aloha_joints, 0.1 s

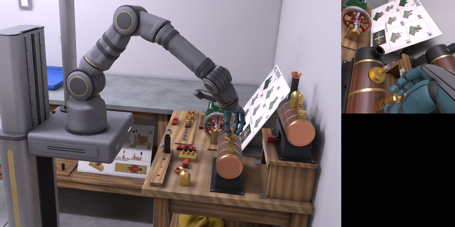R joints 7 30 -11 92 51 53 -96, 544 -31 171, 0 -1 -100, 64 76 0, 18, tips 13 24 104, 20 54 105, 5 55 105. Torso joints 583. Base. Camera 505 -1173 636, -13 93 -34, 99 15 4
[0.126, 0.528, -0.186, 1.607, 0.885, 0.921, -1.673, 0.23, 0.013, 0.024, 0.104, 0.020, 0.054, 0.105, 0.005, 0.055, 0.105, 0.583, 0.000, 0.000, 0.000]

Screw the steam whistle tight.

[0.192, 0.776, -0.135, 1.202, 0.733, 1.394, -2.005, 0.23, 0.013, 0.024, 0.104, 0.021, 0.055, 0.105, 0.005, 0.055, 0.105, 0.583, 0.000, 0.000, 0.000]
